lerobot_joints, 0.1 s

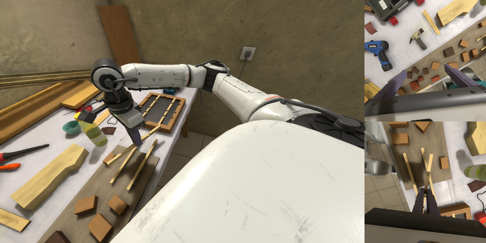R joints 81 36 -74 106 -94 102 -23, 435 -140 77, 0 0 -100, 100 3 0, 9. L joints 117 74 -84 120 113 -112 51, 330 330 226, 0 0 -100, 0 -100 0, 128. Torso joints 359. Base. Camera 125 -59 460, 48 -51 -71, -73 -68 0
{"right_j1.pos": 80.6, "right_j2.pos": 36.0, "right_j3.pos": -74.4, "right_j4.pos": 106.1, "right_j5.pos": -94.4, "right_j6.pos": 101.5, "right_j7.pos": -23.3, "right_grip.pos": 7, "left_j1.pos": 116.6, "left_j2.pos": 73.8, "left_j3.pos": -84.4, "left_j4.pos": 120.2, "left_j5.pos": 113.3, "left_j6.pos": -112.2, "left_j7.pos": 51.3, "left_grip.pos": 100, "t1.pos": 358.8, "forward.pos": 0.0, "left.pos": 0.0, "turn_left.pos": 0.0}

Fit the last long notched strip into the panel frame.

{"right_j1.pos": 80.8, "right_j2.pos": 37.8, "right_j3.pos": -73.6, "right_j4.pos": 103.7, "right_j5.pos": -94.7, "right_j6.pos": 102.0, "right_j7.pos": -12.7, "right_grip.pos": 0, "left_j1.pos": 116.6, "left_j2.pos": 73.8, "left_j3.pos": -84.4, "left_j4.pos": 120.2, "left_j5.pos": 113.2, "left_j6.pos": -112.2, "left_j7.pos": 51.3, "left_grip.pos": 100, "t1.pos": 358.8, "forward.pos": 0.0, "left.pos": 0.0, "turn_left.pos": 0.0}
